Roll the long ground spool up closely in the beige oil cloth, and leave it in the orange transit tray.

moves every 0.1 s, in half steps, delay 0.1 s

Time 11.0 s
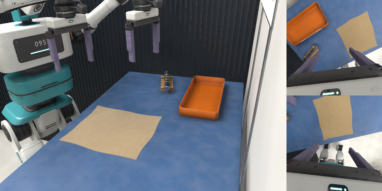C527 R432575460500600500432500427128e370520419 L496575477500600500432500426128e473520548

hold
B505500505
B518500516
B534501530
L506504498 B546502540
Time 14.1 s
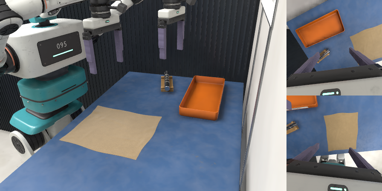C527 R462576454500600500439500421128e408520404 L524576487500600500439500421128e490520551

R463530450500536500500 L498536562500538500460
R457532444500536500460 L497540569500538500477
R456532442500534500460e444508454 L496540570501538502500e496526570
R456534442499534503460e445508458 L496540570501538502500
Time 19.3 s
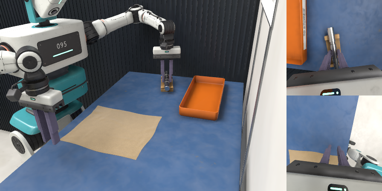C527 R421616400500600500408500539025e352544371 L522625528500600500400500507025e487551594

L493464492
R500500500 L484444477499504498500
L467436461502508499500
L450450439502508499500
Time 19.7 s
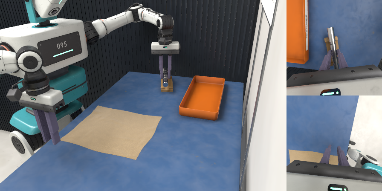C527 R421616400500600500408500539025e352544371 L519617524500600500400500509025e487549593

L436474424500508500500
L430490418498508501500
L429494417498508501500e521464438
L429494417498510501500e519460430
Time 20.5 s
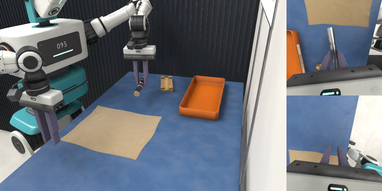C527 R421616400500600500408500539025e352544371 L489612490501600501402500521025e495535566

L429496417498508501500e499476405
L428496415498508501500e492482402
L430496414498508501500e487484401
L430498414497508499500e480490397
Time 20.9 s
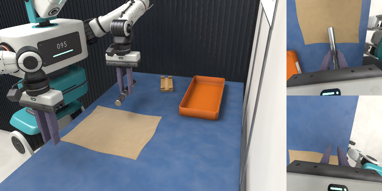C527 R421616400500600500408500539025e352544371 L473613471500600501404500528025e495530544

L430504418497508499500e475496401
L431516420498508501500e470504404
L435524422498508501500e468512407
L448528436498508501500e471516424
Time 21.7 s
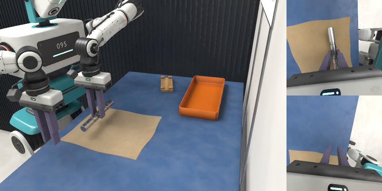C527 R421616400500600500408500539025e352544371 L449621444501600500407500538025e484533507

L501498497
hold
hold
L500508500
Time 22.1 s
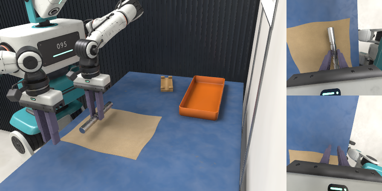C527 R421616400500600500408500539025e352544371 L449622443500600500408500538025e484533506

L501520497
L500524500500502500500
L502520499
L500514500
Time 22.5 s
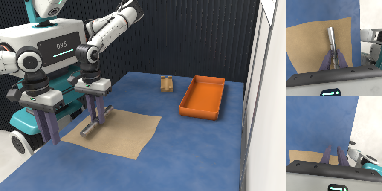C527 R421616400500600500408500539025e352544371 L449627443500600500408500539025e484535505

L500510500500500500517
hold
hold
hold
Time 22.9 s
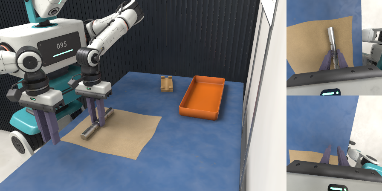C527 R421616400500600500408500539025e352544371 L449629442500600500408500539025e484537504

hold
hold
L500502500
hold
hold
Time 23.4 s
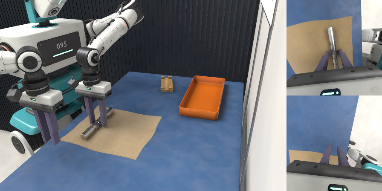C527 R421616400500600500408500539025e352544371 L449629442500600500408500539042e484537504

hold
R500500507 L500482500
R500500516 L499464503
R501500529 L499454522e499468522
R501500541 L494456545502500499484
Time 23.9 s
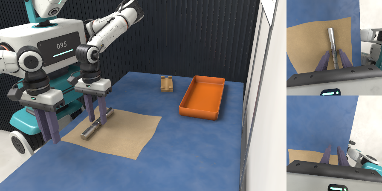C527 R421616402500600500408500539025e353544371 L449625443500600500408500539042e484535505

R502502555 L493474570
R503504563 L491496590500500500500
R503510563e545476508 L490506597
R502518557e545480508 L488506593
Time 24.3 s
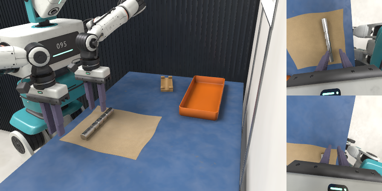C527 R422616415500600499408500539025e363539373 L447620460501600499408501539038e489528520

R501528537e536494506 L489510579
R502536515 L492516561
R500530504 L497520534
R500520500 L499520514e500502500
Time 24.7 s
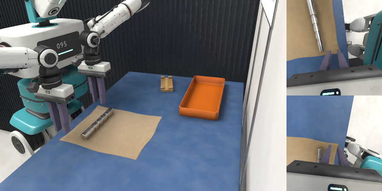C527 R422622422500600499408500539025e368538373 L445622474501600499408501539026e491527528

R500510500
L498504501
hold
hold
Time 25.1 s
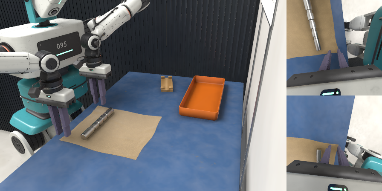C527 R422625422500600500408500539025e368539373 L445625476500600500408500539026e491527528

R500512500 L500512500
R500524500 L500524500
R500524500 L498524501
R500516500 L500516500
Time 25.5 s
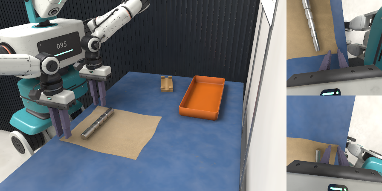C527 R422627422500600500408500539025e369541372 L445627476500600500408500539026e491529526

hold
L500502500
hold
hold
R500502500
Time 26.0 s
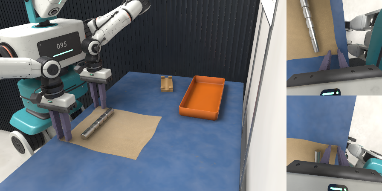C527 R422630422500600500408500539025e370542372 L445629476500600500408500539026e492530525

R500504500 L500502500
R500504500 L500506500
R500504500 L500506500
R502504499500500500496 L502504499500498500496
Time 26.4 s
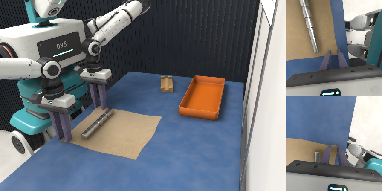C527 R422630422500600500408500539025e370542372 L445630476500600500408500539026e492530525

R503504498 L503504498
R505504497500500500496 L506504499500500500496
R508504498 L508504498
R508504498 L510504497
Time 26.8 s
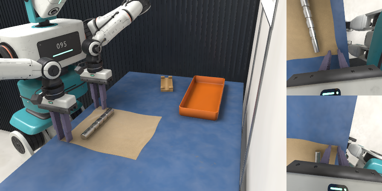C527 R423630422500600500408500539021e370542372 L446630476500600500408500538022e492530525

R507506496500500500496 L508504498500500500496
R507506496 L508504498
R507506496500500500496 L510504497500500500496
R505506497 L508506498
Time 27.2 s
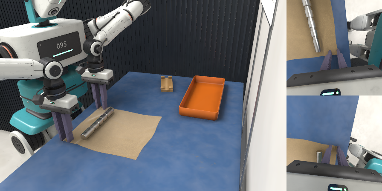C527 R424630421500600500408500539019e371542372 L447630475500600500408500539022e492531526

R503506498500500500496
L502506499502500499496
R502506499500500500496
L503506501500500500496
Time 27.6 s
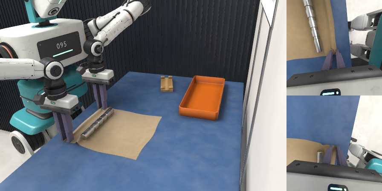C527 R425630421500600500408500539017e372542372 L447630475500600500408500539014e492531526

hold
R499506498500500500496 L503506501500500500497
hold
R499506498501500502497 L501506502500500500497
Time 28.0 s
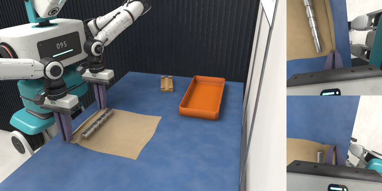C527 R425630421500600500408500539009e371542372 L447630475500600500408500539006e493531526

hold
R499506498500500500497
hold
hold
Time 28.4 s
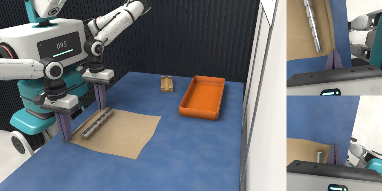C527 R425630421500600500408500538001e371542372 L447630475500600499408500539003e493531526

R504494495 L507494500503500501505
R509482492499500503500 L513482499
R517472490498500501505 L519472496502500499505
R523468488 L525468495
